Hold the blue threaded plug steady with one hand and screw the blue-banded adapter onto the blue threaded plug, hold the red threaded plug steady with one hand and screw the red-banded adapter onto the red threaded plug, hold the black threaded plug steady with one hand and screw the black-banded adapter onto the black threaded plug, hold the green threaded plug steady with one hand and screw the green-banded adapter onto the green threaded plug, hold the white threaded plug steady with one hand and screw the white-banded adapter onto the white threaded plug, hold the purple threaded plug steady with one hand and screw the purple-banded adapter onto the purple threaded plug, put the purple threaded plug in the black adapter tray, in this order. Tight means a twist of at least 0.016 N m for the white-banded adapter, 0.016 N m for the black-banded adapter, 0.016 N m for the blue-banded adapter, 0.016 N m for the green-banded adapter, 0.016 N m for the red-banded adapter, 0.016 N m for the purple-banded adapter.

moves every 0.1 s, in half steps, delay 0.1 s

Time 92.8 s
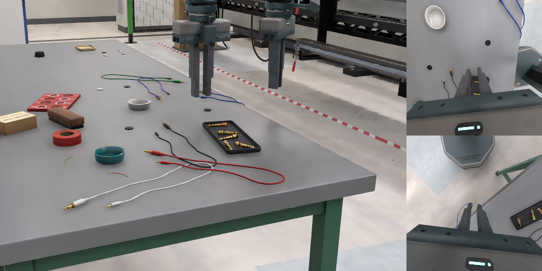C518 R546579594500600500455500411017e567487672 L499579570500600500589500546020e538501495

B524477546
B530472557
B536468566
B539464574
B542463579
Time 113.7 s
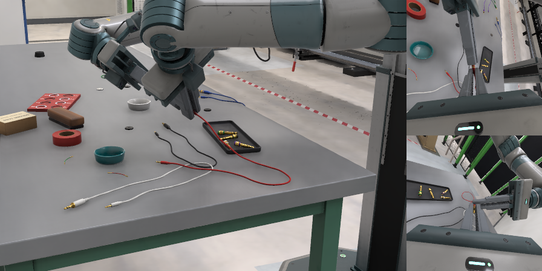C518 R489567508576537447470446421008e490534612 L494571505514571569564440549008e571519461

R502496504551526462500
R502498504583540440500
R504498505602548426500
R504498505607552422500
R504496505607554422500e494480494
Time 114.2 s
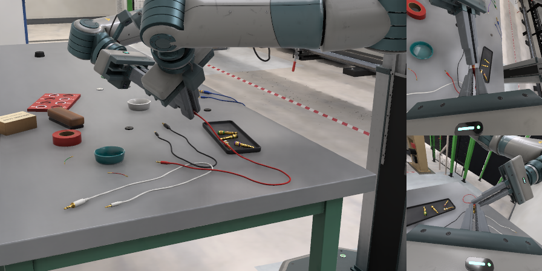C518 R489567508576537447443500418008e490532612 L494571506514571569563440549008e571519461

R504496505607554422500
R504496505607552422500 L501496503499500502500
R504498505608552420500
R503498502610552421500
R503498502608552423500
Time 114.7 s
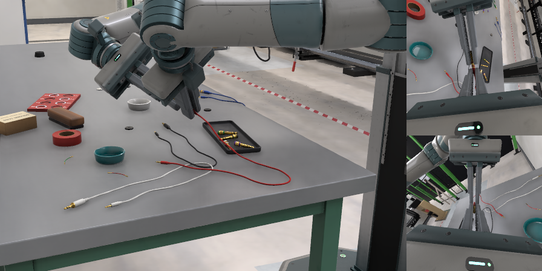C518 R489567508576537446445581477008e488528613 L494570506514571569564440549008e571518461

R504496505607552422500
R504496505607552422500
R504496505607552422500 L501498503
R504496505608552420500
R505496503608552420500
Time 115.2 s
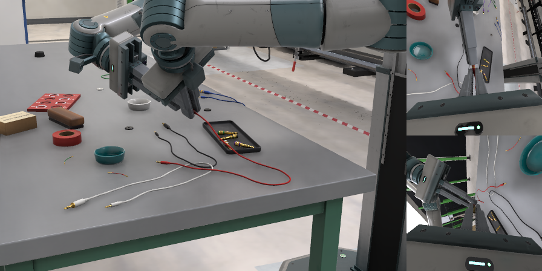C518 R489567508576537446502581559008e487525613 L494570506514571569564440549008e571518461

R505496503608552420500
R504496505607550422500
R504496505607552422500e499480483
R504496505607552422500
R504496505607552422500
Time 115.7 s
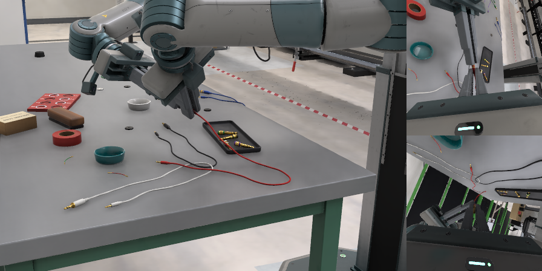C518 R489567508576537446554511584008e487523612 L494570505513571569564440549008e571518461

R505494503608552420500
R505494503608552420500
R505496503608552420500
R504496505607552422500
R504496505607550422500
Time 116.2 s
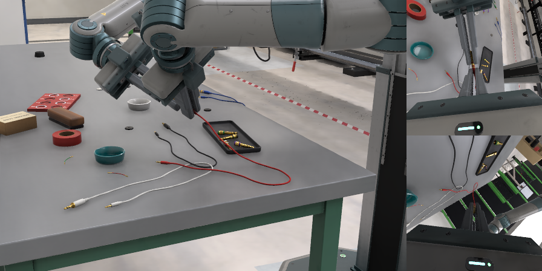C518 R489567508576537446555420523008e486517611 L494570505513571569564440549008e571519460

R502496504588542436500
R502496504555526460500
R503496502524512482500
hold
hold
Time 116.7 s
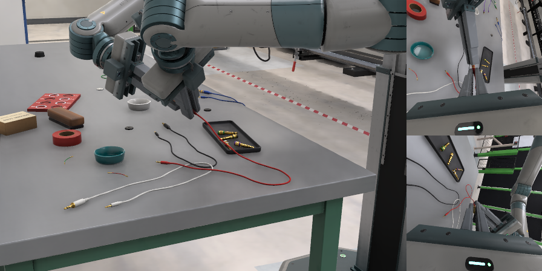C518 R489567508576537446524408471008e486515610 L494570505513571569564440549008e571519460

hold
R504496505465482525506
R504496505429466549500
R504498505400452571500
R502500504394448576500
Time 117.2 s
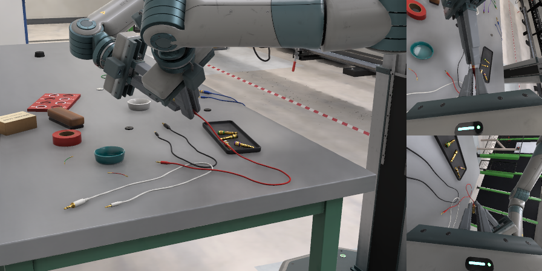C518 R489567508576537446541409496014e486517611 L494570505513571569564440549008e571519460

R502500504393448578500
R502498504393448578500
R502498504392448580500e506516492
R502498504390448579500
R502496504390448579500
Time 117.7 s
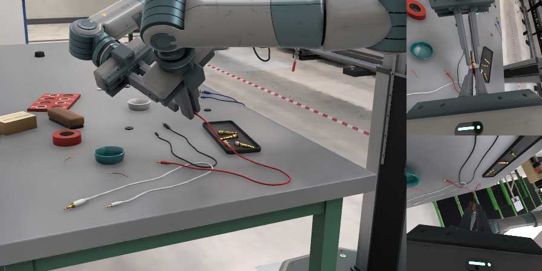C518 R489567508576537447564470571014e487521612 L494570505513571569564441549008e571518460

R502498504392448577500
R502498504393448578500
R502498504393448578500
R502496504392448580500
R504498505390448579500
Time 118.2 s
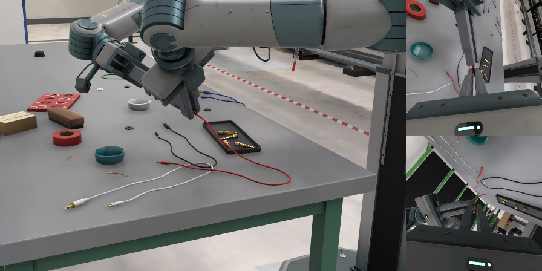C518 R489567508576537447530553579014e487524612 L494570505513571569564441549008e571519460

R504498505390448579500
R502498504392448577500
R502496504393448578500
R503498502393446578500
R505496503392446580500
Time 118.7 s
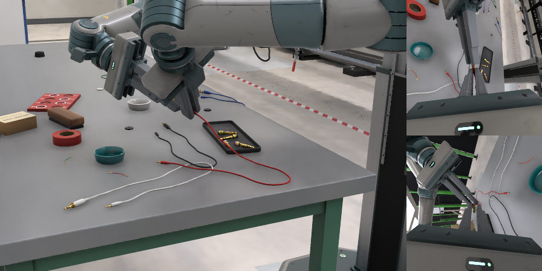C518 R489567508576537446460591506014e488529613 L494570505513571569564441549008e571519460

R505498503390446579500
R502498504392448577500
R502498504392448577500
R502496504392448577500e507504486
R504498505392448580500
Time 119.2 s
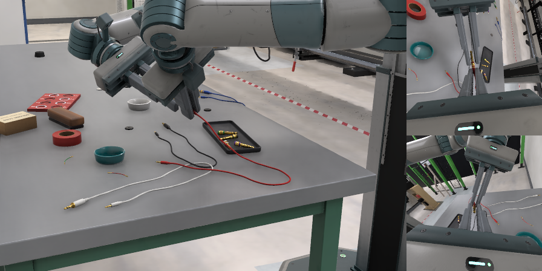C518 R489567508576537447435540435014e489531612 L494570505513571569564441549008e571519460

R502496504392448580500
R502498504398450574500
R502498504427464552500
R503498502460480528500
hold
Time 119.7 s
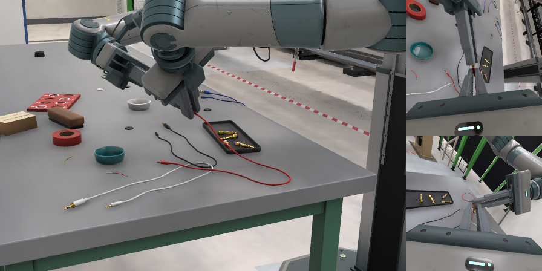C518 R489567508576537446466453419014e490533612 L494570505513571569564441549008e571519460

R504496505
hold
hold
hold
R503498502500500500494
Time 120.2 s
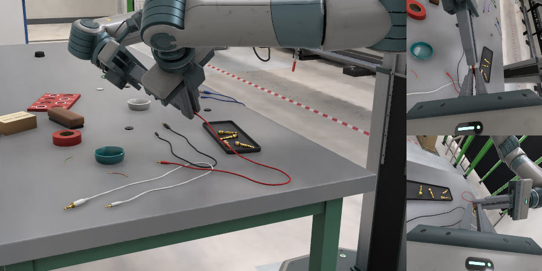C518 R489567508576537446470446421014e490533612 L494570505513571569564441549008e571519460

hold
hold
hold
R502496504519510486500
R502496504551526462500
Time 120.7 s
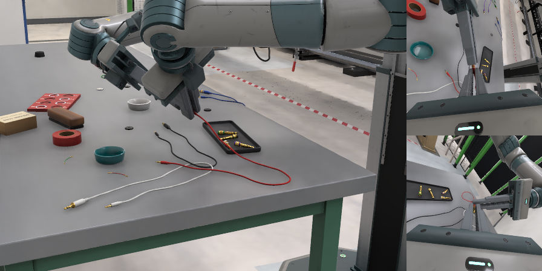C518 R489567508576537447470447421008e490533612 L494570505513571569564441549008e571519460

R502496504583540440500
R502498504601548428500
R504498505607552422500
R504498505608554423500
R504498505610554421500
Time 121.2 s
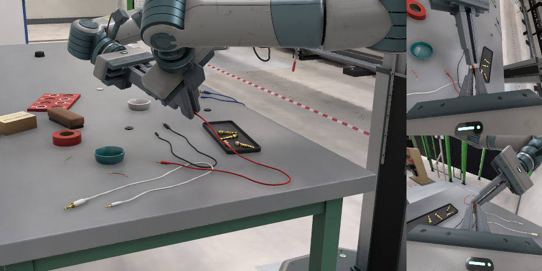C518 R489567508576537447440510421008e489532612 L494570505513571569564440549008e571519460

R502498504608552423500
R502498504607552422500
R505496503607552422500
R504496505607552422500
R504496505610552421500
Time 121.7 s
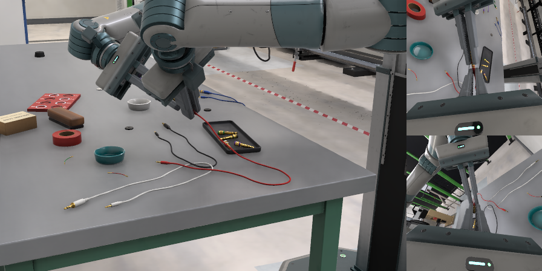C518 R489567508576537446453588495008e488528613 L494570505514571569564440548008e571519461

R504496505610552421500
R504496505608552423500e500478486
R505496503607552422500
R504496505607552422500
R504496505607552422500
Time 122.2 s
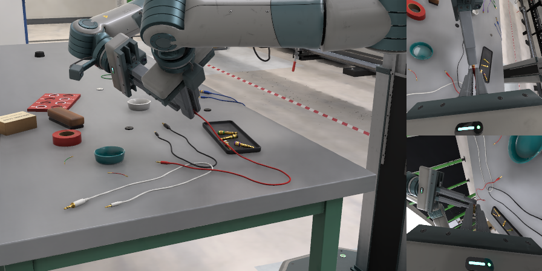C518 R489567508576537447509575565008e487525612 L494570506514571569564440548008e571519460

R504496505608552423500
R505496503608552423500
R505496503607552422500
R505496503607552422500
R504496505608552420500
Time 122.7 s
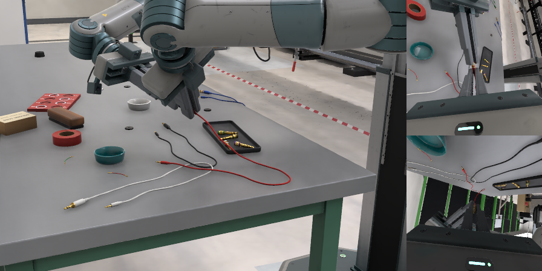C518 R489567508576537446560491579008e487522612 L494570505513571569564440548008e571519460

R504496505608552420500
R502496504608552420500
R502496504607552422500e507480478
R502496504607552422500
R502496504590542437500
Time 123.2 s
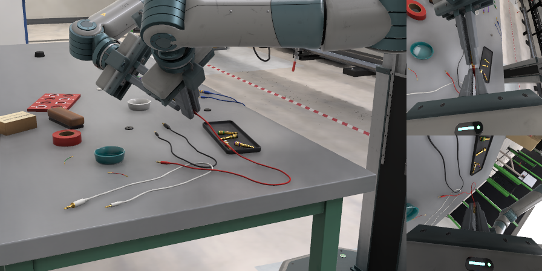C518 R489567508576536446547412506008e486516610 L494570505513571569564440549008e571518460

R504496505555526460500
hold
hold
hold
R502496504500500500500
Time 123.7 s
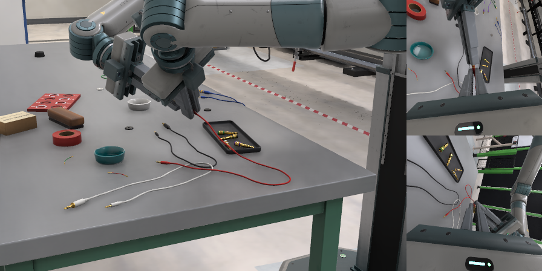C518 R489567508576537447524407471008e486515610 L494570505513571569564440549008e571519460

hold
hold
R502496504465484525506
R504498505431466550500
R504498505402452572500
R504498505394448576500
